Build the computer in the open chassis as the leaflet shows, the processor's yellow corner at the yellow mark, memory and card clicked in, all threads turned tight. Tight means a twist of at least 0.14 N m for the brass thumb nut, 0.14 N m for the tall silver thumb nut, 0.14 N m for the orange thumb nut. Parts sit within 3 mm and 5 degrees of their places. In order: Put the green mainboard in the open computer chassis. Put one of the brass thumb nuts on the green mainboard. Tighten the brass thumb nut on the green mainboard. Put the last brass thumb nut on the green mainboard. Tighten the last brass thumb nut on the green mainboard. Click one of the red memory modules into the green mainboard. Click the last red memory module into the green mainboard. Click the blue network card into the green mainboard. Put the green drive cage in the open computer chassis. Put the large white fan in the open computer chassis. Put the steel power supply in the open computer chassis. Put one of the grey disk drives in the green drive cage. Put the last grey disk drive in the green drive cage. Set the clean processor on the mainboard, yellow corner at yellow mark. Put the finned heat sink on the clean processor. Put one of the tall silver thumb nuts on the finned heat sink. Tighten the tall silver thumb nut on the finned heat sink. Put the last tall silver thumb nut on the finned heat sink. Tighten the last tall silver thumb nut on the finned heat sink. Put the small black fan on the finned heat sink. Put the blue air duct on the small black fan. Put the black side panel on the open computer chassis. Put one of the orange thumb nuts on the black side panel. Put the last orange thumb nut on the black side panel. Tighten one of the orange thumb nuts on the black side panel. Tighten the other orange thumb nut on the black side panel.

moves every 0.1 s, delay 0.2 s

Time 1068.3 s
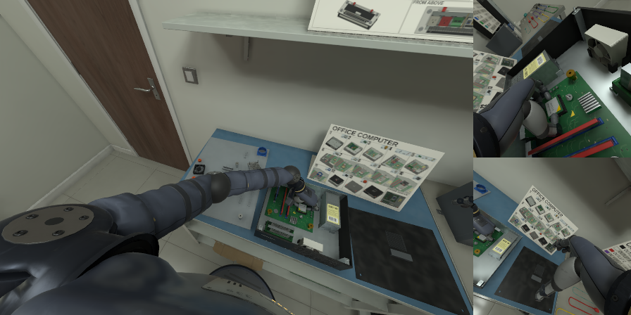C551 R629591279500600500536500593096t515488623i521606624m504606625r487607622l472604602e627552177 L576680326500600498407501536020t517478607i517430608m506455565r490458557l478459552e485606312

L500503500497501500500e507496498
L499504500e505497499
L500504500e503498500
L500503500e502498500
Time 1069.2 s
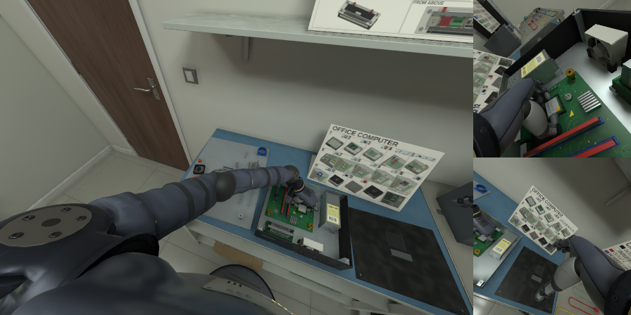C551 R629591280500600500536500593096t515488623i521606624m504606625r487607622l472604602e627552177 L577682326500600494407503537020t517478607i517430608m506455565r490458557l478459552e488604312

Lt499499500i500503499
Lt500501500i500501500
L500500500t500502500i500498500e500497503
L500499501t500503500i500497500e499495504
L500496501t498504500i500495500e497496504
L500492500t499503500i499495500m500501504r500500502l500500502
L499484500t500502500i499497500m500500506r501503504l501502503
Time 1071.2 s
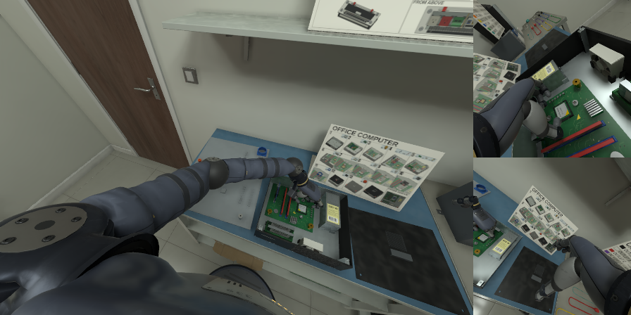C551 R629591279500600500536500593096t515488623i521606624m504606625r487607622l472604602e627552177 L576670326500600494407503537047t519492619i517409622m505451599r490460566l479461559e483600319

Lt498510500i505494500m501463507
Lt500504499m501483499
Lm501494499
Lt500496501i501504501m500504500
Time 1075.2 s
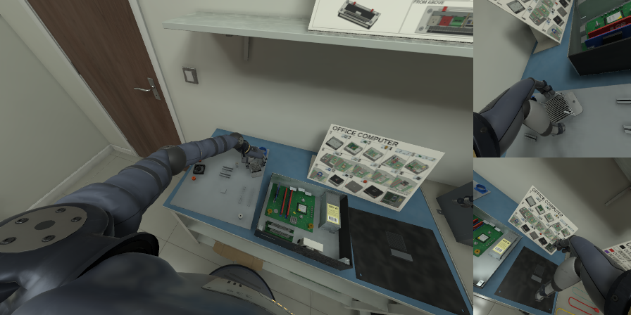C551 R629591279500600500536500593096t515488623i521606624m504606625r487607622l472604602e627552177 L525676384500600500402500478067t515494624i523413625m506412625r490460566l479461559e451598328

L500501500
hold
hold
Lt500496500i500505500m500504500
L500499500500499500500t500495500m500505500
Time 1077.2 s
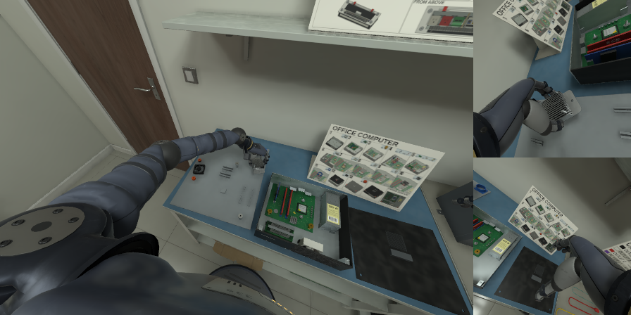C551 R629591279500600500536500593096t515488623i521606624m504606625r487607622l472604602e627552177 L530661379500600501402500482053t515488624i524420625m506420625r490460559l479460553e444590332

L529482467500510500500t501483498i499508499m500507498r499498499l500499499
L533491462500511500500t502476496i499512498m500511497
L534496460500511500500t502475496i499513498m500512497
L535499459499512500500r500499499
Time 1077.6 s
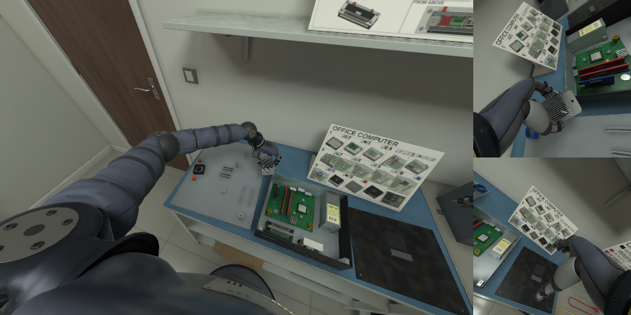C551 R629591279500600500536500593096t515488623i521606624m504606625r487607622l472604602e627552177 L541651366500600500400500496053t515488624i524420625m506420625r490458557l478459552e448587334

L536500459499512500500t502476496i499512499m499511498e527502497
L535502460500512500500t502478497i499511499m499510498l500500499e529502496
L534505461500511500500e531504494
L532512462500511500500t502479497e532508490
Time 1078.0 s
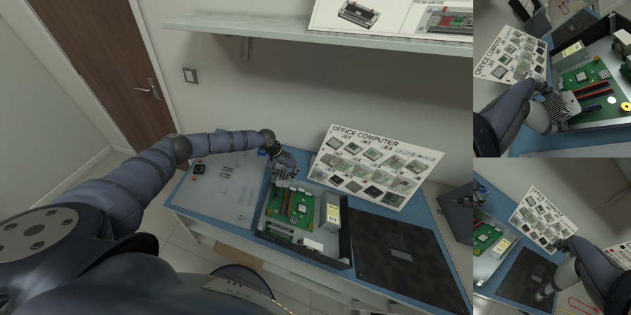C551 R629591279500600500536500593096t515488623i521606624m504606625r487607622l472604602e627552177 L557651348500600500401500514053t515488624i524421625m506420625r490457556l478458551e460589333

L531518464500510499500t501480497i499510498m500509498e532511487
L526524470500509499500t501481498i499510499
L521527476500507500500
L515525483500505500500
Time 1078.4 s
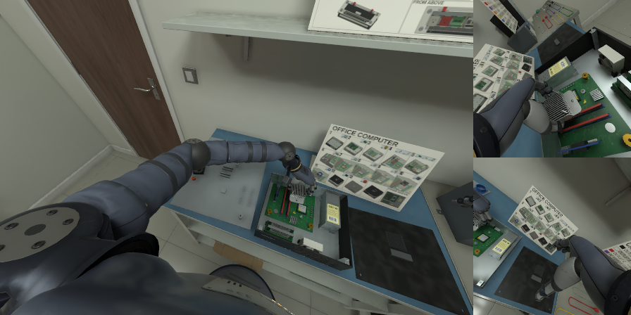C551 R629591279500600500536500593096t515488623i521606624m504606625r487607622l472604602e627552177 L570657333500600500404500529053t515488624i524420625m506420625r490457556l478458551e474593327

L509521489500503499500t501480497
L503514495
L500507499
L500502500
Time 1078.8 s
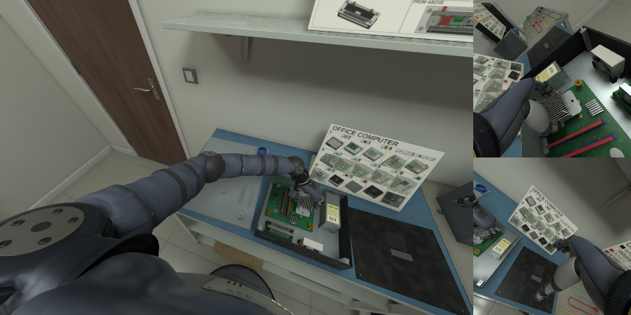C551 R629591280500600500536500593096t515488623i521606624m504606625r487607622l472604602e627552177 L576668326500600499407500535053t515488625i524420626m506420625r490457556l478458551e480598322

Lt501482498
hold
Li499509499m500508499
hold
Lt501481497m500509498
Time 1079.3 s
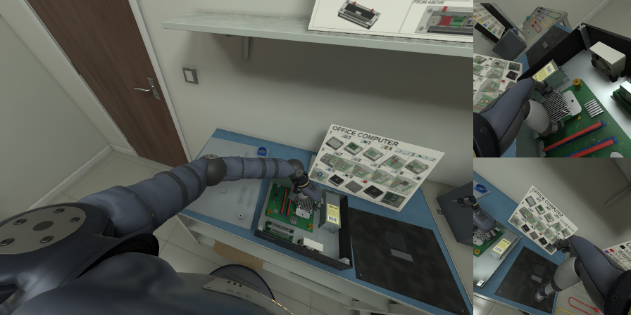C551 R629591280500600500536500593096t515488623i521606624m504606625r487607622l472604602e627552177 L576669326501600500406501535053t516488625i524420626m506420625r490457556l478458551e480598321

Li499510499
hold
hold
L500501500501501500500t501482498i499509499m499508499
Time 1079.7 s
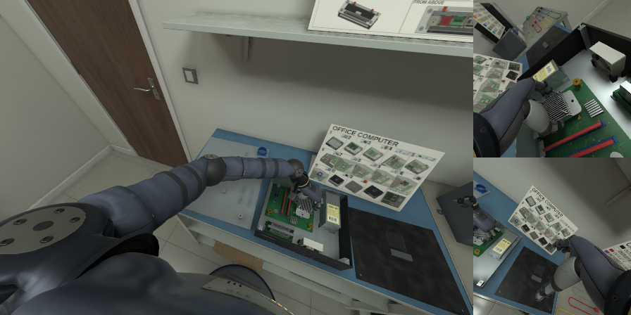C551 R629591279500600500536500593096t515488623i521606624m504606625r487607622l472604602e627552177 L576669326501600500406501535053t516488624i524420626m507420625r490457556l478458551e480598321

L500502500
L500504500t501483498
L500505500m500508498
L500504500
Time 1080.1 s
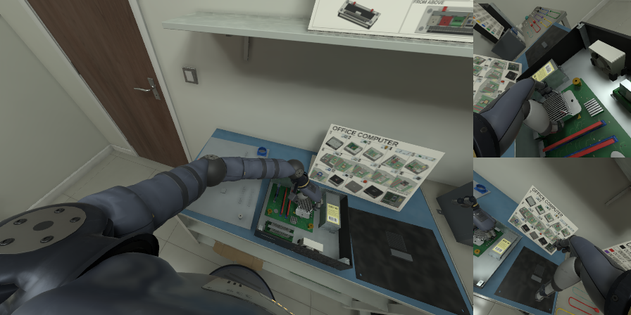C551 R629591279500600500536500593096t515488623i521606624m504606625r487607622l472604602e627552177 L576670326500600500407500536053t516488624i523420626m506420626r490457556l478458551e481599321

L500503500501500500500
hold
hold
hold
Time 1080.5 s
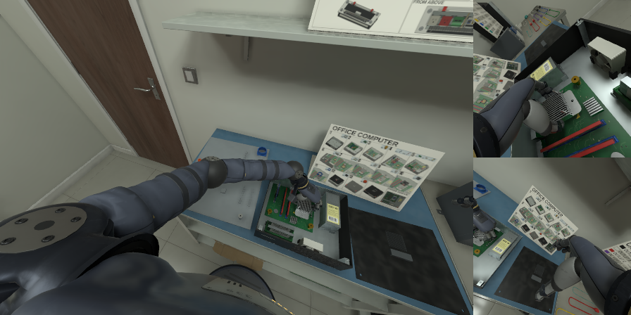C551 R629591279500600500536500593096t515488623i521606624m504606625r487607622l472604602e627552177 L576672326500600501407500536053t516488624i523420626m506420626r490457556l478458551e481599320

hold
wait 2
L500501500
L500504500500501499500
L500505499
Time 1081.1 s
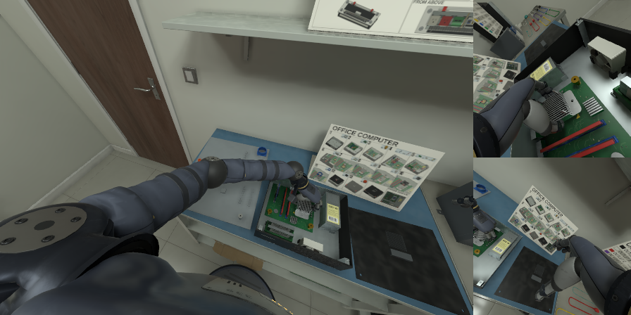C551 R629591279500600500536500593096t515488623i521606624m504606625r487607622l472604602e627552177 L576672326500600501407500536053t516488624i523420626m506420625r490457556l478458551e482600320

L500504499
L500502500501501500500
hold
hold
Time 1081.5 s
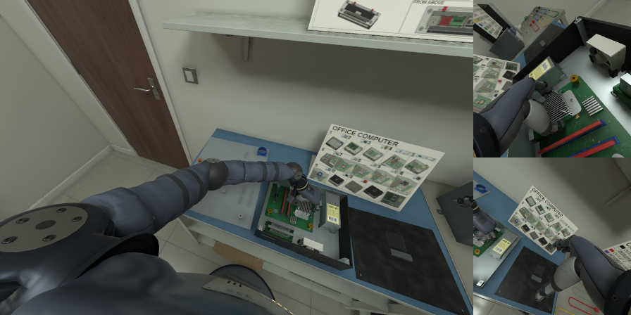C551 R629591280500600500536500593096t515488623i521606624m504606625r487607622l472604602e627552177 L577673326501600502407501538053t516488624i523420626m506420625r490457556l478458551e482601319

hold
Lt500482498i500509499
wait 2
L500502500t500491499i500505499m500504499
Lt500499500i499500500m500501500
Lt500501500i500498500m500498500
Lt500502500i500497500m500497500
Lt500503500i500496500m500496500
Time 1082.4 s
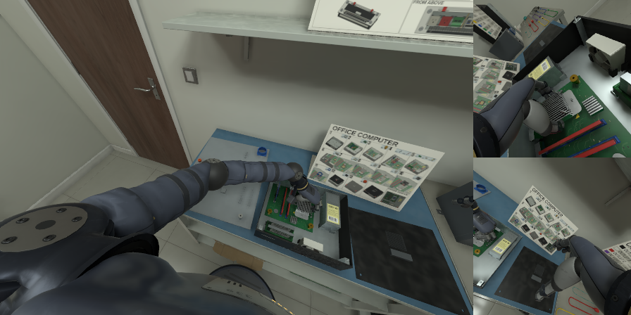C551 R629591280500600500536500593096t515488623i521606624m504606625r487607622l472604602e627552177 L577673326501600502407500538055t516490624i523420625m506420625r490457556l478458551e482601319

Lt500506500i500494500m500494500r500501502l500501501
Lt499504500r500503503l501502505
Lt499502500r500501505l501501504
Lt499499500r500501503l501502504
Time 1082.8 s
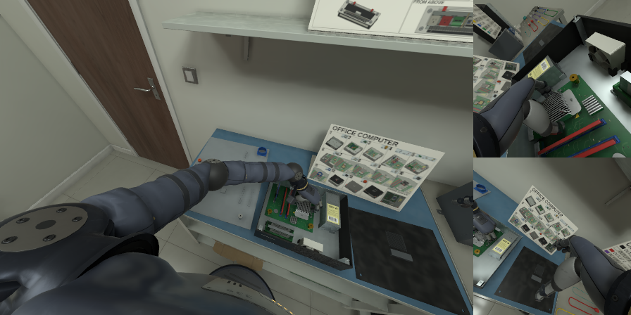C551 R629591279500600500536500593096t515488623i521606624m504606625r487607622l472604602e627552177 L577674326501600502407500538065t516494624i523414625m506414625r490458557l478459551e482601319

Lr500500502l501501504
Lr500500502l500501504
Lr500500502l500499503
Lr500500502l500500502
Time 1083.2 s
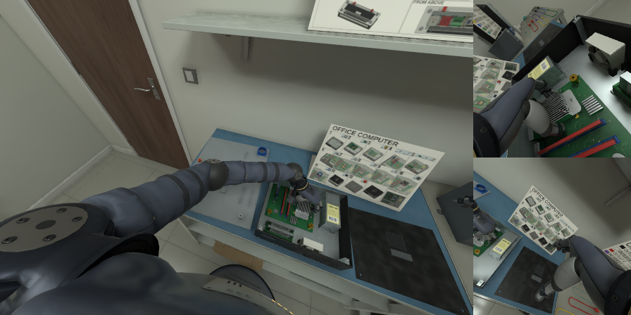C551 R629591280500600500536500593096t515488623i521606624m504606625r487607622l472604602e627552177 L577674326501600502407500538067t515494624i524413625m506413625r490459561l479461557e482601319

L499499500r500500502
L499498500r500500502
L500496500r500500502
L500489500
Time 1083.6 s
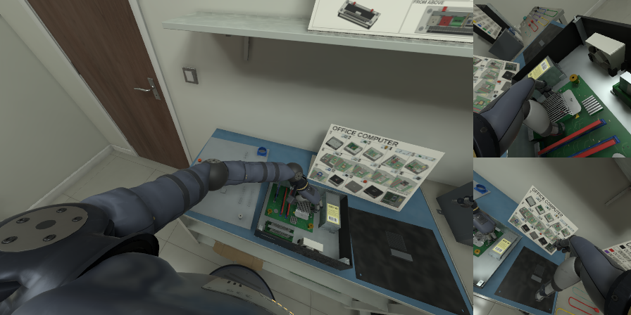C551 R629591280500600500536500593096t515488623i521606624m504606625r487607622l472604602e627552177 L577674326501600502407500538067t515494624i524413625m506413625r490459564l478461560e482601319

L500478500r500501501
L500468500e491484514
L499461501r500500501e492480516
L499464500e494482514
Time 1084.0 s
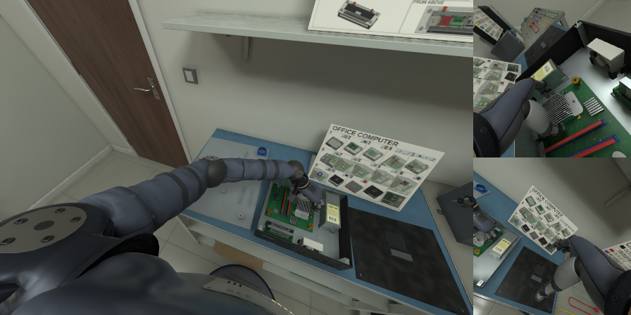C551 R629591280500600500536500593096t515488623i521606624m504606625r487607622l472604602e627552177 L577667326501600502407500538067t515494624i524413625m506413625r490460566l478461560e480597323

L500474500
L500485499
hold
hold
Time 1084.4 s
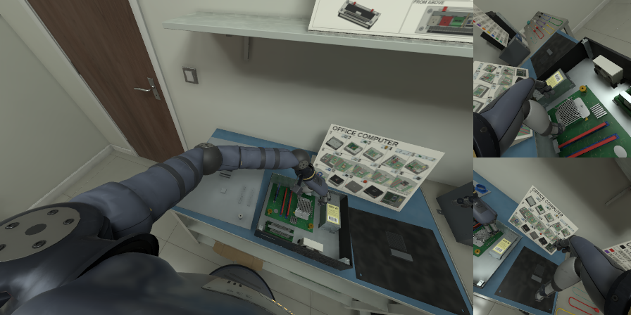C551 R629591279500600500536500593096t515488623i521606624m504606625r487607622l472604602e627552177 L577653326501600502407500538067t515494624i524413625m506413625r490460566l478461560e478591327

hold
B500500497
B500500487
B500500471
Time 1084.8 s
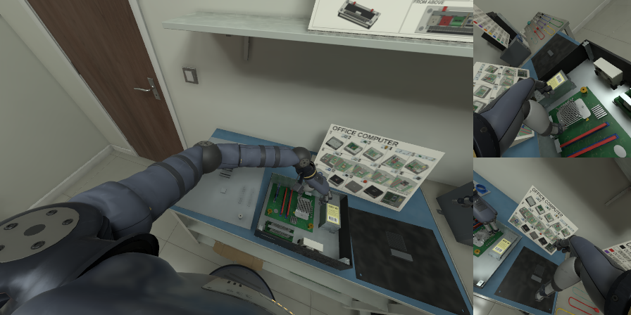C551 R629591279500600500536500593096t515488623i521606624m504606625r487607622l472604602e627552177 L577653326501600502407500538067t515494624i524413625m506413625r490460566l478461560e478591327

R501500498 L501499499 B500500456
R502500497 L502499498 B500500445
B500500437
B500500431
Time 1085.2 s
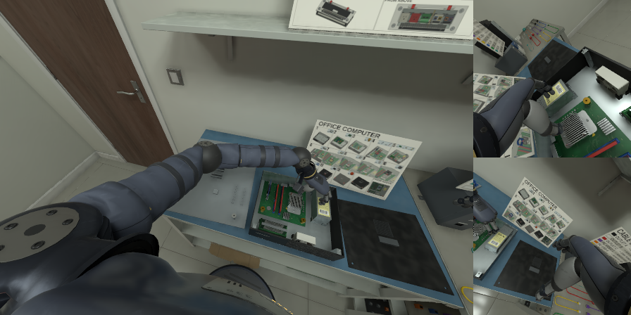C551 R629591279500600500536500593096t515488623i521606624m504606625r487607622l472604602e627552176 L577653326501600502407501538067t515494624i524413625m506413625r490460566l478461560e478591327

R499499499 B500500427
L500500500 B500500428
R500500499 B500500432
R500500500 B500500439
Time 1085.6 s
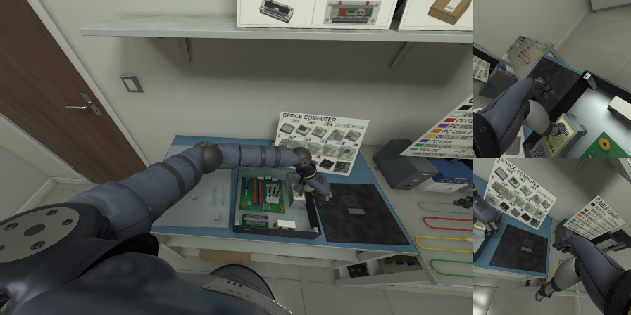C551 R629591279500600500536500593096t515488623i521606624m504606625r487607622l472604602e627552176 L577653326501600502407500538067t515494624i524413625m506413625r490460566l478461560e478591327

L499500500 B500500449
L498500501 B500500462
R498499502 B500500476
B500500490
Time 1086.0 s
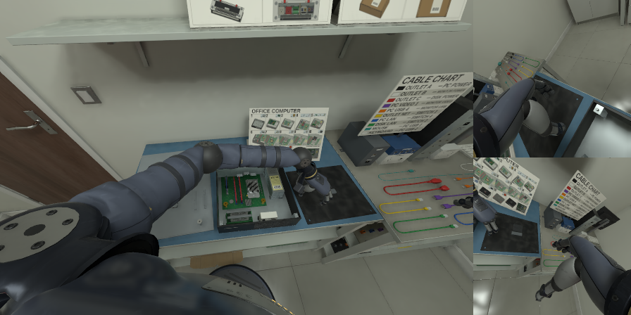C551 R629591279500600500536500593096t515488623i521606624m504606625r487607622l472604602e626552177 L577653326501600502407500538067t515494624i524413625m506413625r490460566l478461560e478591327

R498500502 L498500501
R499500502
hold
hold
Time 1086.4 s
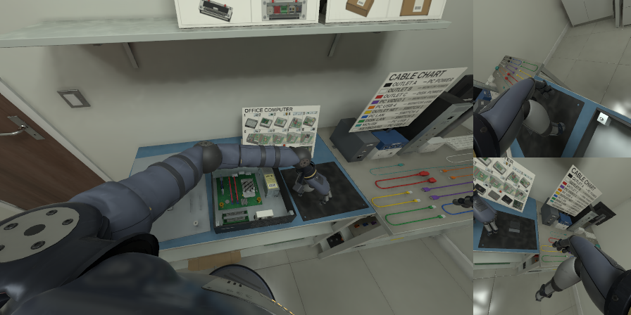C551 R629591279500600500536500593096t515488623i521606624m504606625r487607622l472604602e627552177 L576653326501600502407500538067t515494624i524413625m506413625r490460566l478461560e477591327

hold
L494499499500502500500t500492500i500508500m500508500
L486498498500505500500t500488500i500512500m500512500
L475497497500509500500t500489500i500512500m500512500
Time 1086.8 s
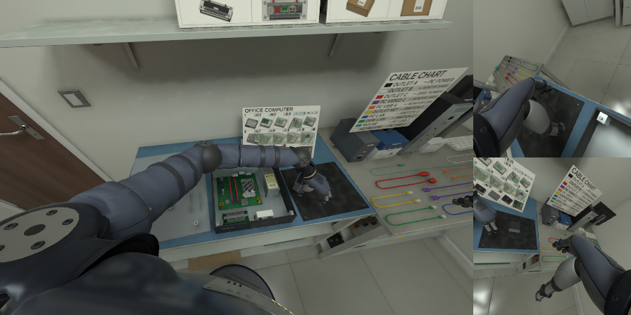C551 R629591280500600500536500593096t515488623i521606624m504606625r487607622l472604602e627552177 L576653326501600502408500539064t515493624i523414625m506414625r490460566l478461560e476591328

L465497495500513500500t500490500i500511500m500511500
L456496493499516500500t500492500i500505500m500505500
L450496492499518501500t500497500i500504500m500504500
L447497492499520501500t500497500i500502500e461497507
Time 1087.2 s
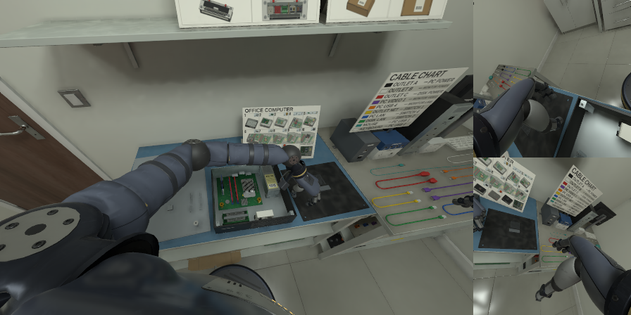C551 R629591280500600500536500593096t515488623i521606624m504606625r487607622l472604602e627552177 L562651324502600502416501555036t515479625i524429625m506429625r490460566l478461560e464591331

L447499492499520501500t500493499i500505499m500505499r500500499l501499499e462496505
L447500492500520501500t500498500i500501500m500501500r500500499l501500500e463496502
L446500491499520501500r500501500e464496500
L446500491499521501500r500500501
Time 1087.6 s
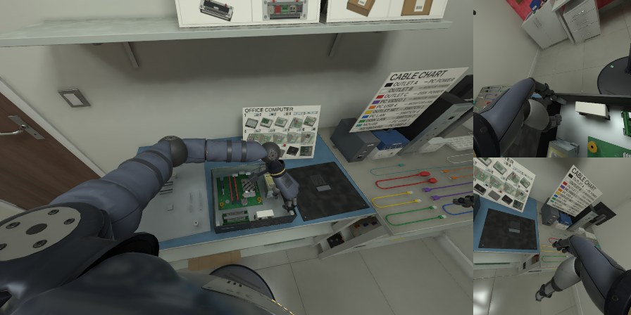C551 R629591280500600500536500593096t515488623i521606624m504606625r487607622l472604602e627552177 L539650320502600502436500577027t515474624i524432625m506432625r490460566l479461559e448590332

L446501491499521501500
L446500491499520501500
L446500492500520501500
L447500492500520501500e469491495
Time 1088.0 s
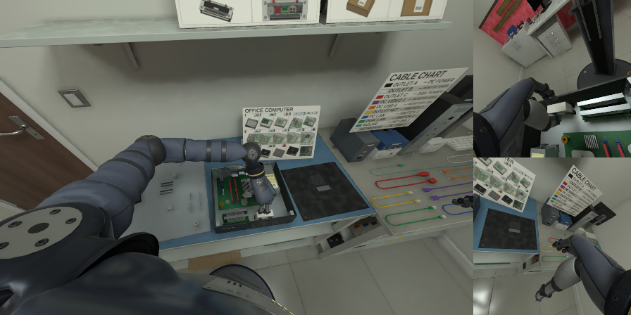C551 R629591280500600500536500593096t515488623i521606624m504606625r487607622l472604602e627552177 L516650316502600501461500592030t515476625i524431625m506431625r490460567l479461560e432589331

L447501492499520502500e470489495
L447501492500520501500e470488493
L447501491500520501500
L448505492500520501500
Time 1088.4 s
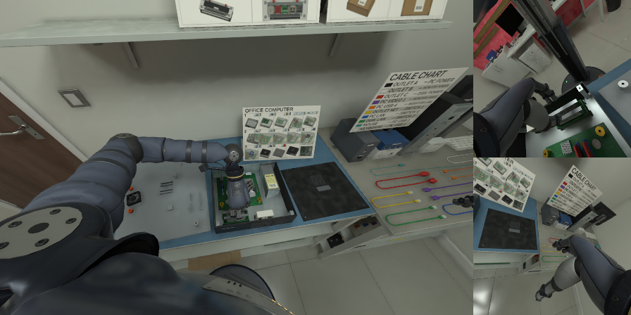C551 R629591280500600500536500593096t515488623i521606624m504606625r487607622l472604602e627552177 L493650313502600501490500600030t515476625i524431625m506431625r490460567l479461560e418584328

L449511492500519501500
L453518493499517501500
L458525493499515502500
L466528495500513501500
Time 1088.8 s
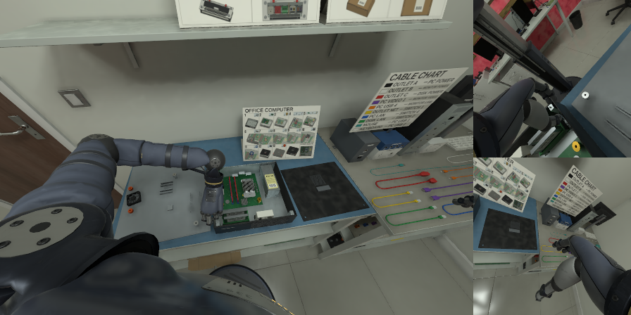C551 R629591280500600500536500593096t515488623i521606624m504606625r487607622l472604602e627552177 L471655309501600500518500598030t515476625i524431625m506431625r490460567l479461560e406581323

L473527496500511501500
L481521497500507501500
L489514498500504500500
L495506499
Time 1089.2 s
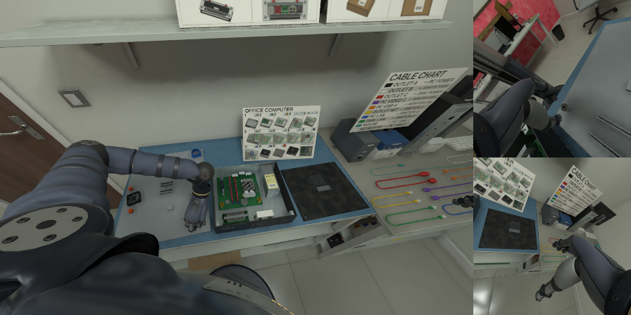C551 R629591280500600500536500593096t515488623i521606624m504606625r487607622l472604602e627552177 L459666307500600500534500594030t515476625i524431625m506431625r490460567l479461560e402583319

hold
L500500500
hold
hold
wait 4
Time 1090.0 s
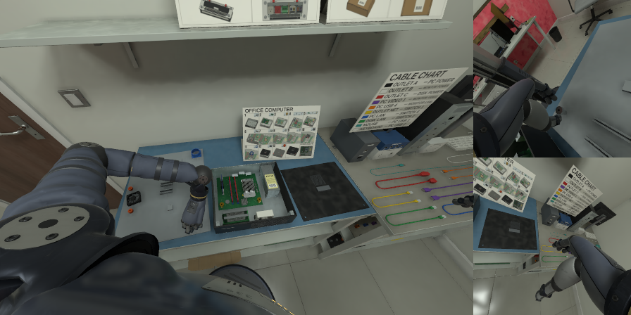C551 R629591280500600500536500593096t515488623i521606624m504606625r487607622l472604602e627552177 L457668307500600500535500594030t515476625i524431625m506431625r490460567l479461560e402583318

L501500501
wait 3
L500502500
L500505500501500501500
L501510501
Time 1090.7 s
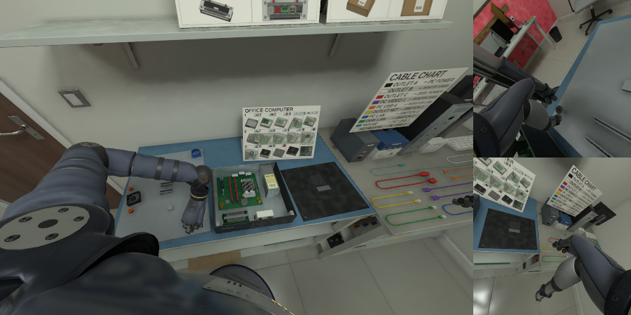C551 R629591280500600500536500593096t515488623i521606624m504606625r487607622l472604602e627552177 L458668307500600500535500594030t515476625i524431625m506431625r490460567l479461560e402584319

L501513501
L500511500e505503502
L500508500
L500504500
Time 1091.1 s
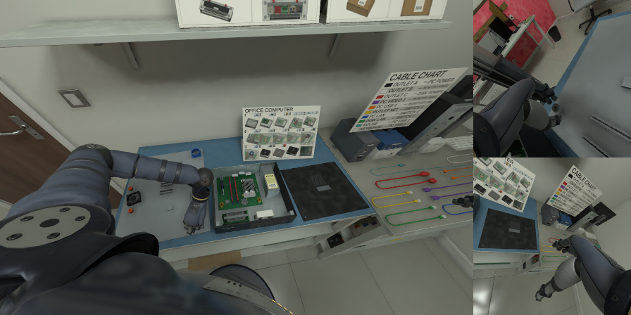C551 R629591280500600500536500593096t515488623i521606624m504606625r487607622l472604602e627552177 L458673307499600500535500594030t515476625i524431625m506431625r490460567l479461560e404586319

hold
hold
Lt500495500i500504500m500504500
Lt500494500i500505500m500505500
Lt500494500i500505500m500505500
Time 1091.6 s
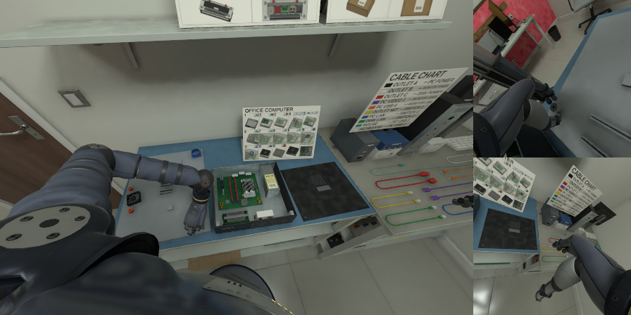C551 R629591280500600500536500593096t515488623i521606624m504606625r487607622l472604602e627552177 L458674307499600501535500594029t515475625i524432625m506432625r490460567l479461560e404586319

Lt500495500i500505500m500505500
Lt500496499i500502499m500502499r500500499
Lt501483494i499509497m500508496r500500497l500499498
Lt500495498i500503499m500503499r500500499l500499500
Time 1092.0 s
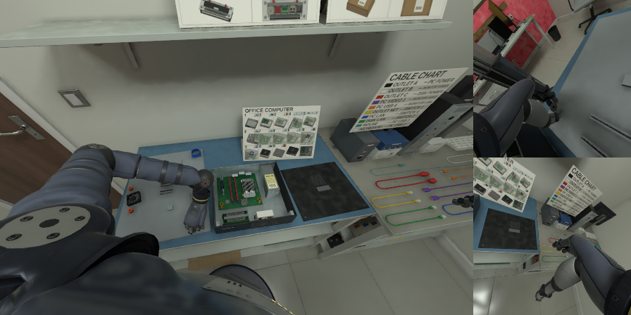C551 R629591280500600500536500593096t515488623i521606624m504606625r487607622l472604602e627552177 L458674307499600501535500594016t515468625i524438625m506438625r490460566l479461560e404586319

Lt501486496i499508498m500508498r500500498l500499498
L500498500t503474489i498515495m499514494r500500497l500500497
L501494500t505465482i497519492m499518491
L503486502500499500500t504469485i497516493m499515492r500500497l500500498
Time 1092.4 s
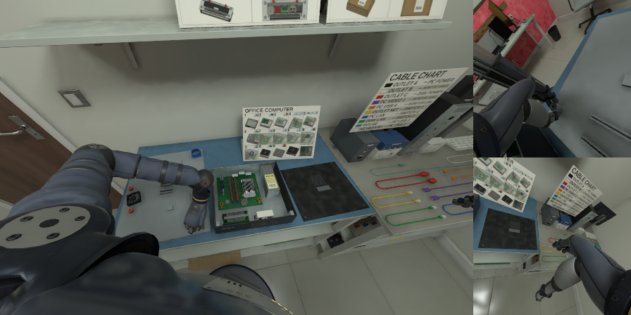C551 R629591280500600500536500593096t515488623i521606624m504606625r487607622l472604602e627552177 L458673307499600500535500594010t515465623i524440625m506440625r490460564l479460557e404586319

L507477504500497500500t504474489i496514495m499514494r500500497l501499498
L513468507500494500500t503478491i496512496m499511495l501499498
L519463511500491500500t503482493i498510497m500509496r500499497l500499498
L525462515500488500500t502486495i499508497m500507497l500500498
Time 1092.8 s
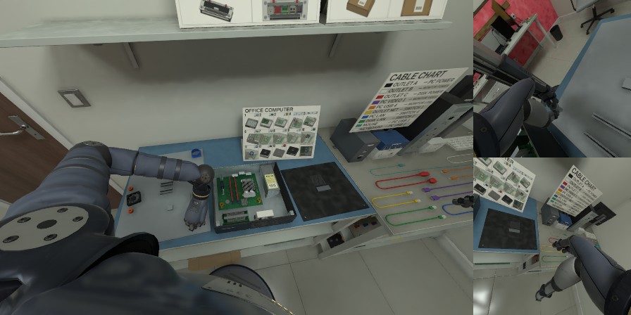C551 R629591280500600500536500593096t515488623i521606624m504606625r487607622l472604602e627552177 L461664309500600501531499595010t515464623i524440625m506440625r490460560l479460554e403583320

L530466518499486500500t501490497i499506498m500505498r500499498l500500498
L535474521499484500500t500493498i498505498m500504498r500499498l500499498e517496513
L540484523500481500500t500493498e521498514
L544494525500479500500m500503499r499499499e526503514
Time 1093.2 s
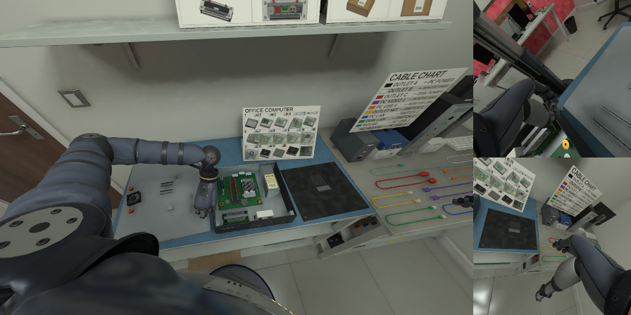C551 R629591280500600500536500593096t515488623i521606624m504606625r487607622l472604602e627552177 L474649317499600500511500599011t516466624i524439625m506440625r490459557l479459552e408579325

L546501527500478500500t501489497i499506499m500504499r499499499
L547505528501478500500t501487496i499507498m500506498
L547507528501478499500t501487496
L545510526501479499500t501489497
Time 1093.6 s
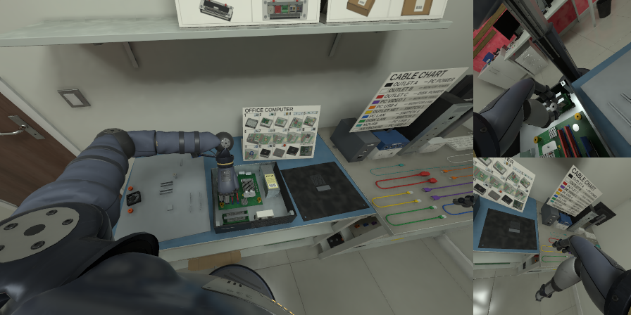C551 R629591280500600500536500593096t515488623i521606624m504606625r487607622l472604602e627552177 L493648328499600500478500598011t515465624i524439625m506440625r490458556l478458551e420582330

L542513525501480499500t501491497i499505498m500504498
L535519521501483500500t501492497e528510503
L527525516501487500500t501493498i499504499m500503499e524510500
L517527510501492499500t501491498i499505499r500499500e518512498
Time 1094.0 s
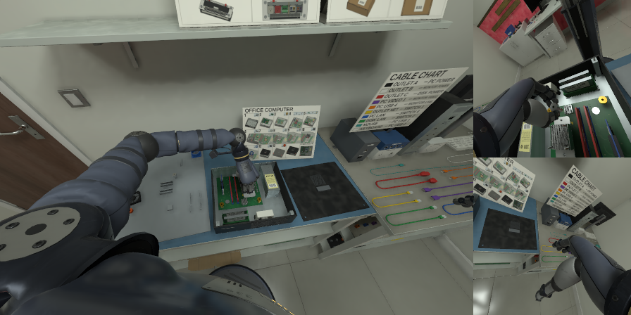C551 R629591280500600500536500593096t515488623i521606624m504606625r487607622l472604602e627552177 L511654339499600499451500587011t515466624i524440625m506440625r490458556l478458551e434587332

L508526505501496499500t502487496i499507498m500506498
L502518501t502486495
L500509500t501489497i499506498m500505498
L499504500t501492498i499505498m500504498
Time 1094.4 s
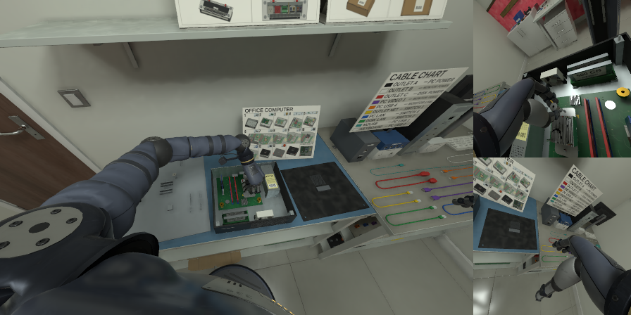C551 R629591280500600500536500593096t515488623i521606624m504606625r487607622l472604602e627552177 L516664342499600500444500583011t516465624i524440625m506440625r490457556l478458551e440591331

Lt500494498
Li499504499m500503499
Lt501494498i499503499m500502499
Lt501492498i499504499m500503499
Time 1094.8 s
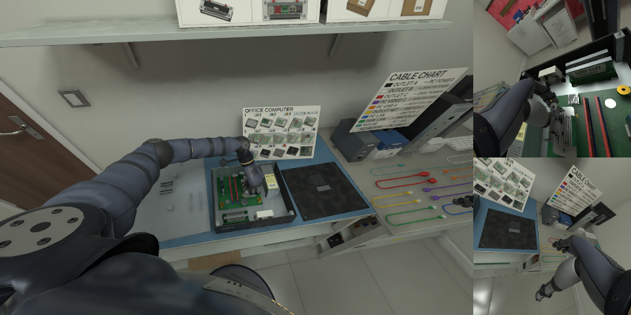C551 R629591280500600500536500593096t515488623i521606624m504606625r487607622l472604602e627552177 L516665342500600500444500583012t515466624i524440625m506440625r490457556l478458551e440592331

Lt501490497i498505498m500504498
Lt501489497i498506498m500505498
hold
Lt501488497i499507498m500505498
